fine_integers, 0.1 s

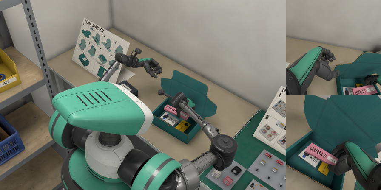R 567 26 110, -1 3 -100, 100 7 -1, 31, tips 15 24 124, 22 69 125, 3 71 125, -12 70 122, -28 67 109. L 635 240 222, 15 -75 -65, -98 -22 2, 36, tips 15 -22 124, 21 -73 125, 4 -73 125, -12 -73 122, -28 -75 109. Base. Camera -379 -485 1269, 56 45 -70, 63 -77 0
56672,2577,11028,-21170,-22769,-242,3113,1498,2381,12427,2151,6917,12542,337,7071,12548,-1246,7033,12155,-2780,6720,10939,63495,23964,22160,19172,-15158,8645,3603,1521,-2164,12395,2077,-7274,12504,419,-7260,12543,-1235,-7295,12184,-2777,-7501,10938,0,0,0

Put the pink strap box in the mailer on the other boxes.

56598,3619,7932,-21173,-22779,-268,1638,1597,3989,12021,2071,5885,12319,337,6879,12504,-1226,6701,12079,-2771,6706,10937,63511,23981,22143,19170,-15153,8643,3612,1529,-2135,12400,2074,-7278,12501,420,-7236,12590,-1239,-7330,12183,-2721,-7529,10909,-12,-9,-2
